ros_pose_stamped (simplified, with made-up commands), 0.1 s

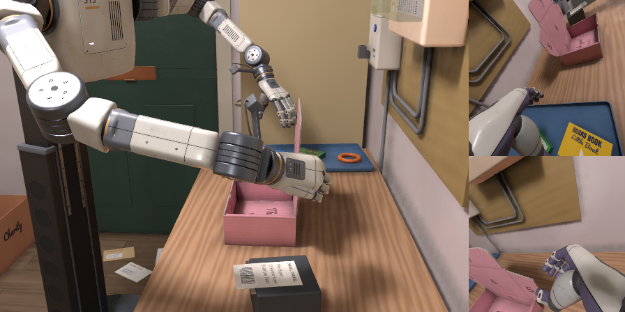R 685 -112 976, -31 76 -57, 93 36 -1, 30, tips 15 25 124, 21 69 125, 4 70 125, -13 70 121, -27 72 109. L 391 442 914, 2 -1 -100, -85 52 -3, 96, tips 15 23 117, 21 -117 118, 4 -117 119, -12 -118 115, -28 -115 95. Base. Camera 975 -938 1331, -44 83 -34, 89 46 -2
right_pose: {position: {x: 0.6848, y: -0.1119, z: 0.9761}, orientation: {x: -0.502, y: -0.730, z: -0.257, w: 0.386}}
right_gripper: {position: 0.0298}
right_thumb: {thumb_x: 0.0152, thumb_y: 0.0247, thumb_z: 0.1242}
right_index: {index_x: 0.0209, index_y: 0.0693, index_z: 0.1251}
right_middle: {middle_x: 0.0042, middle_y: 0.0698, middle_z: 0.1250}
right_ring: {ring_x: -0.0126, ring_y: 0.0699, ring_z: 0.1215}
right_little: {little_x: -0.0272, little_y: 0.0720, little_z: 0.1092}
left_pose: {position: {x: 0.3908, y: 0.4422, z: 0.9136}, orientation: {x: -0.490, y: 0.872, z: -0.011, w: 0.008}}
left_gripper: {position: 0.0960}
left_thumb: {thumb_x: 0.0152, thumb_y: 0.0234, thumb_z: 0.1165}
left_index: {index_x: 0.0210, index_y: -0.1170, index_z: 0.1175}
left_middle: {middle_x: 0.0038, middle_y: -0.1175, middle_z: 0.1188}
left_ring: {ring_x: -0.0123, ring_y: -0.1179, ring_z: 0.1150}
left_little: {little_x: -0.0284, little_y: -0.1146, little_z: 0.0947}
base: {forward: 0.0000, left: 0.0000, turn_left: 0.000}

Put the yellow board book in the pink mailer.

right_pose: {position: {x: 0.6847, y: -0.1120, z: 0.9761}, orientation: {x: -0.502, y: -0.730, z: -0.257, w: 0.386}}
right_gripper: {position: 0.0300}
right_thumb: {thumb_x: 0.0155, thumb_y: 0.0250, thumb_z: 0.1238}
right_index: {index_x: 0.0209, index_y: 0.0697, index_z: 0.1248}
right_middle: {middle_x: 0.0041, middle_y: 0.0691, middle_z: 0.1250}
right_ring: {ring_x: -0.0126, ring_y: 0.0707, ring_z: 0.1215}
right_little: {little_x: -0.0272, little_y: 0.0718, little_z: 0.1092}
left_pose: {position: {x: 0.3858, y: 0.4448, z: 0.9033}, orientation: {x: -0.407, y: 0.913, z: -0.014, w: 0.007}}
left_thumb: {thumb_x: 0.0153, thumb_y: 0.0237, thumb_z: 0.1162}
left_index: {index_x: 0.0210, index_y: -0.1178, index_z: 0.1173}
left_middle: {middle_x: 0.0038, middle_y: -0.1179, middle_z: 0.1190}
left_ring: {ring_x: -0.0123, ring_y: -0.1179, ring_z: 0.1151}
left_little: {little_x: -0.0285, little_y: -0.1147, little_z: 0.0947}
base: {forward: 0.0002, left: 0.0001, turn_left: 0.000}
